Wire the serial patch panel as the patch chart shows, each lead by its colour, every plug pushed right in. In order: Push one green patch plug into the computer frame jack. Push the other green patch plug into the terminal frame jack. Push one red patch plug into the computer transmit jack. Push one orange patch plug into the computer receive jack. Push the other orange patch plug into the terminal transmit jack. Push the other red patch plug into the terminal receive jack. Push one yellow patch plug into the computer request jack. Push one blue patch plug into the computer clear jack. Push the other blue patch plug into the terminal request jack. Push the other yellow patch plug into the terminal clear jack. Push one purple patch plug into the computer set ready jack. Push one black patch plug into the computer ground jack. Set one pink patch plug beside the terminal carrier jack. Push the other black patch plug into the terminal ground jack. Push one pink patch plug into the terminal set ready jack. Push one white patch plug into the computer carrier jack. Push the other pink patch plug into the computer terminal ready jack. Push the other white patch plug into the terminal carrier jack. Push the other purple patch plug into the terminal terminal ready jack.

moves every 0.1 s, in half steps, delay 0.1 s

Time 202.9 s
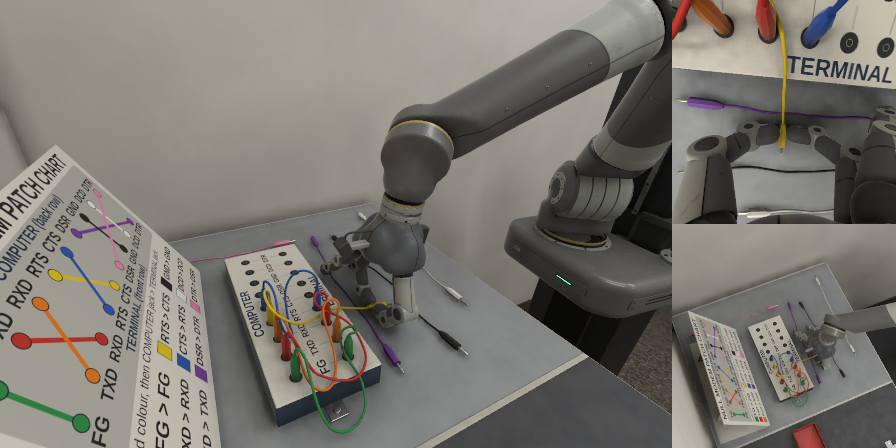C527 R517598360485599499453494588006t500483657i530616664m500513659r470618662e615485366

Rr500492505
Ri500498501m500492497r500492505
Rr500492505
Rt500505497r500492505
R501502498
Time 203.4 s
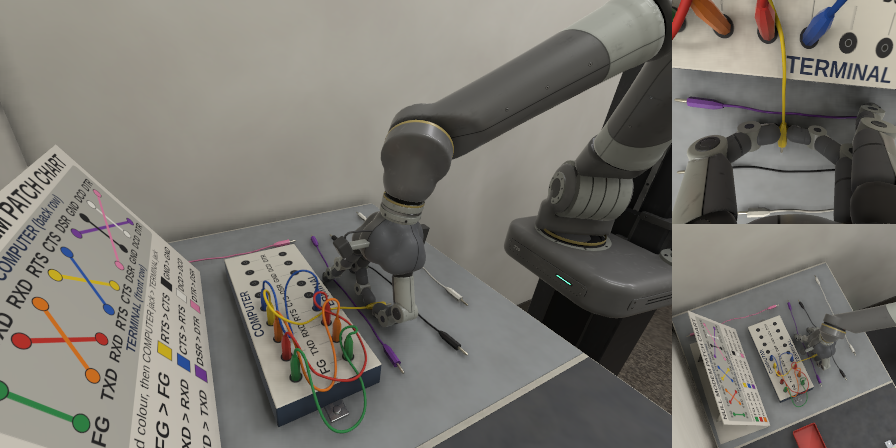C527 R517598360485599499453493588006t500484658i530605672m500513659r470610667e615485366

Rr500492505
hold
hold
R500492500
R502480501497502500500
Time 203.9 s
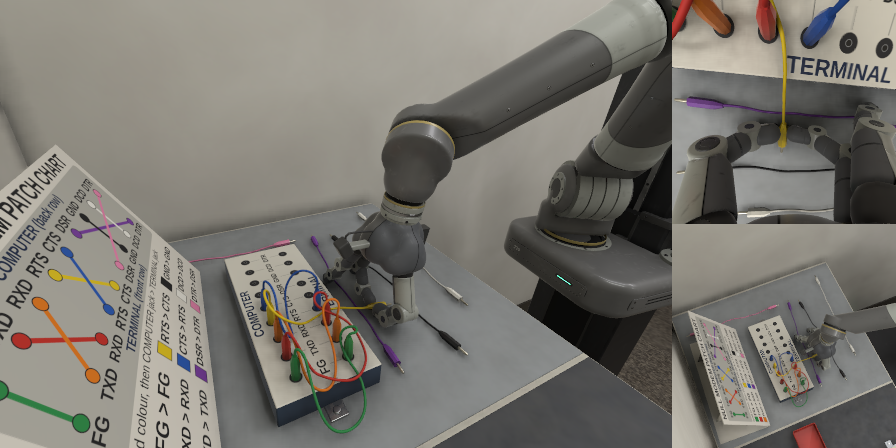C527 R517598360485599500453493588006t500484658i530603673m500513660r470609669e616485365

R500466507492510507500r500492505
R495454514491520516500r500493504e540478524
R491452519490528525500e555480520
R487454521489534532500e564486514
R482460524491536533500e564498497
